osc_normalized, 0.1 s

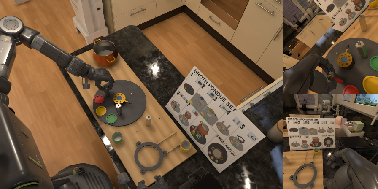R 366 -311 229, 22 48 -85, 91 -42 0, 35, tips 15 21 124, 24 71 125, 6 72 125, -10 40 66, -22 39 60. L 452 218 103, -1 0 -100, -97 24 1, 17, tips 16 -31 124, 24 -64 125, 6 -63 125, -10 -40 58, -21 -40 52. Base. Camera 244 -437 1074, 30 45 -84, 84 -54 0

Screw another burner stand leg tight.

[0.000, 0.000, 0.000, 0.000, 0.000, 0.000, 0.27, 0.000, 0.000, 0.000, 0.000, 0.000, 0.000, 0.000, 0.000, 0.000, 0.000, 0.000, 0.000, 0.000, 0.000, 0.000, 0.004, -0.002, -0.001, 0.007, -0.006, -0.179, 0.94, -0.002, 0.008, -0.001, 0.000, 0.000, 0.000, 0.000, 0.000, 0.000, 0.000, 0.000, 0.000, -0.003, -0.006, -0.009, 0.000, 0.000, 0.000]
